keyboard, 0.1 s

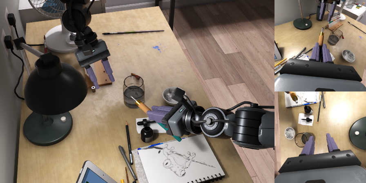R -115 659 702, 31 89 -33, -89 16 -42, 42. L 40 654 561, -69 46 55, 63 1 78, 12. Base. Camera 799, -1 71 70, 100 1 0

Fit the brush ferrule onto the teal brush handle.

R> a12 f12 w15 i3 e3 j3 L> x12
